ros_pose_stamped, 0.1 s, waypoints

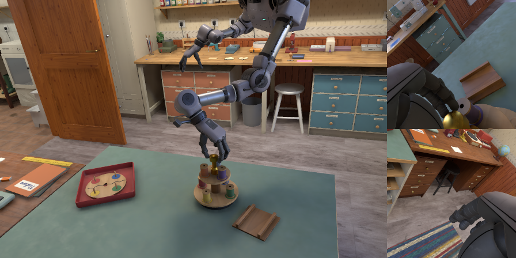R 350 -360 276, 0 0 -100, 100 0 0, 96, tips 15 -12 123, 26 105 124, 5 106 125, -16 106 122, -40 102 103. L 467 487 183, 0 0 -100, 70 -71 0, 39, tips 15 -20 124, 23 -74 125, 5 -73 125, -11 -40 66, -27 -38 59. Base. Camera 692 1377 763, -16 -88 -45, -97 22 -9
right_pose: {position: {x: 0.3500, y: -0.3601, z: 0.2758}, orientation: {x: 0.707, y: 0.707, z: 0.000, w: 0.000}}
right_gripper: {position: 0.0960}
right_thumb: {thumb_x: 0.0150, thumb_y: -0.0121, thumb_z: 0.1231}
right_index: {index_x: 0.0259, index_y: 0.1054, index_z: 0.1244}
right_middle: {middle_x: 0.0050, middle_y: 0.1063, middle_z: 0.1253}
right_ring: {ring_x: -0.0161, ring_y: 0.1062, ring_z: 0.1217}
right_little: {little_x: -0.0397, little_y: 0.1020, little_z: 0.1032}
left_pose: {position: {x: 0.4670, y: 0.4870, z: 0.1835}, orientation: {x: -0.925, y: -0.381, z: 0.002, w: 0.002}}
left_gripper: {position: 0.0387}
left_thumb: {thumb_x: 0.0151, thumb_y: -0.0198, thumb_z: 0.1241}
left_index: {index_x: 0.0229, index_y: -0.0737, index_z: 0.1253}
left_middle: {middle_x: 0.0050, middle_y: -0.0732, middle_z: 0.1252}
left_ring: {ring_x: -0.0113, ring_y: -0.0397, ring_z: 0.0656}
left_little: {little_x: -0.0270, little_y: -0.0376, little_z: 0.0593}
base: {forward: 0.0000, left: 0.0000, turn_left: 0.000}

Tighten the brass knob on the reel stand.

right_pose: {position: {x: 0.3502, y: -0.3603, z: 0.2761}, orientation: {x: 0.707, y: 0.707, z: 0.000, w: 0.000}}
left_pose: {position: {x: 0.4670, y: 0.4881, z: 0.1836}, orientation: {x: -0.925, y: -0.381, z: 0.003, w: 0.002}}
left_gripper: {position: 0.0375}
left_thumb: {thumb_x: 0.0152, thumb_y: -0.0199, thumb_z: 0.1242}
left_index: {index_x: 0.0225, index_y: -0.0737, index_z: 0.1253}
left_middle: {middle_x: 0.0050, middle_y: -0.0731, middle_z: 0.1252}
left_ring: {ring_x: -0.0115, ring_y: -0.0396, ring_z: 0.0656}
left_little: {little_x: -0.0275, little_y: -0.0373, little_z: 0.0582}
base: {forward: 0.0002, left: -0.0003, turn_left: 0.000}
